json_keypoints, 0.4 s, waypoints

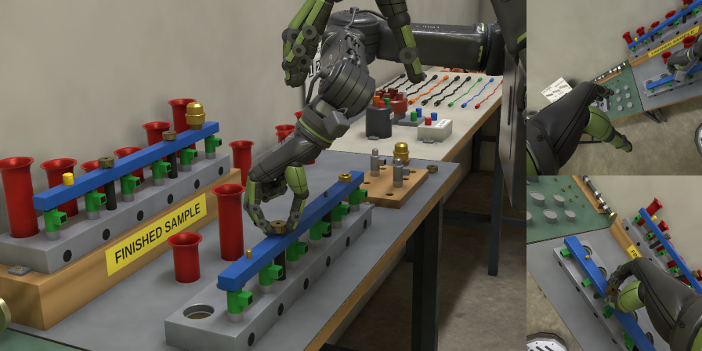R 424 146 129, -1 0 -100, 98 19 -1, 18, tips 17 29 124, 24 62 125, 7 62 126, -10 42 56, -22 42 51. L 281 383 396, 0 0 -100, -100 0 0, 96, tips 15 12 123, 21 -106 124, 4 -106 125, -13 -107 122, -28 -104 102. Base. Camera 197 1099 519, 24 -92 -30, -97 -24 -4
{"right": {"points": [425.5, 146.0, 249.2, 406.1, 142.8, 129.4, 442.9, 149.9, 129.1], "thumb": [16.5, 29.5, 124.1], "index": [24.2, 61.8, 124.8], "middle": [6.8, 62.2, 125.6], "ring": [-9.6, 41.7, 56.4], "little": [-21.8, 41.7, 51.0]}, "left": {"points": [281.5, 383.6, 515.6, 223.3, 383.3, 395.7, 339.3, 383.4, 395.5], "thumb": [15.1, 12.0, 123.1], "index": [21.1, -105.7, 124.2], "middle": [4.0, -106.2, 125.3], "ring": [-12.5, -106.9, 121.5], "little": [-28.1, -104.4, 102.2]}, "base": [0.0, 0.0, 0.000]}

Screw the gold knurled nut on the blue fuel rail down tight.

{"right": {"points": [424.4, 146.7, 248.9, 415.2, 153.4, 128.9, 433.7, 139.6, 128.9], "thumb": [15.9, 41.0, 120.7], "index": [22.6, 56.0, 123.2], "middle": [6.3, 53.6, 122.4], "ring": [-10.6, 42.7, 55.5], "little": [-21.3, 41.2, 51.1]}, "left": {"points": [281.7, 383.2, 515.6, 223.5, 383.1, 395.7, 339.5, 383.1, 395.5]}, "base": [-0.1, -0.1, 0.000]}
